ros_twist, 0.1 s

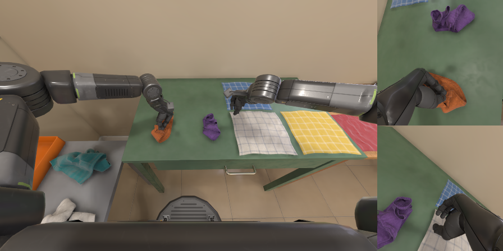R 503 -215 967, 0 0 -100, 100 1 0, 20, tips 15 29 124, 21 64 125, 4 65 125, -13 65 121, -28 67 109. L 449 129 904, -36 34 -87, -62 60 50, 0, tips 14 -39 125, 22 -49 125, 5 -50 125, -13 -46 122, -27 -49 109. Base. Head 0 52. Camera 76 -1 1413, 60 0 -80, 0 -100 0

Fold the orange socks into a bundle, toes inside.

right_twist: {linear: {x: 0.000, y: 0.000, z: 0.000}, angular: {x: 0.00, y: 0.00, z: 0.00}}
right_gripper: {position: 0.020}
right_thumb: {thumb_x: 0.000, thumb_y: 0.000, thumb_z: 0.000}
right_index: {index_x: 0.000, index_y: 0.000, index_z: 0.000}
right_middle: {middle_x: 0.000, middle_y: 0.000, middle_z: 0.000}
right_ring: {ring_x: 0.000, ring_y: 0.000, ring_z: 0.000}
right_little: {little_x: 0.000, little_y: 0.000, little_z: 0.000}
left_twist: {linear: {x: 0.010, y: -0.031, z: -0.019}, angular: {x: 0.09, y: 0.01, z: -0.09}}
left_gripper: {position: 0.000}
left_thumb: {thumb_x: 0.000, thumb_y: 0.000, thumb_z: 0.000}
left_index: {index_x: 0.000, index_y: 0.000, index_z: 0.000}
left_middle: {middle_x: 0.000, middle_y: 0.000, middle_z: 0.000}
left_ring: {ring_x: 0.000, ring_y: 0.000, ring_z: 0.000}
left_little: {little_x: 0.000, little_y: 0.000, little_z: 0.000}
cmd_vel: {linear: {x: 0.000, y: 0.000}, angular: {z: 0.00}}
head: {pan: 0.00, tilt: 0.00}
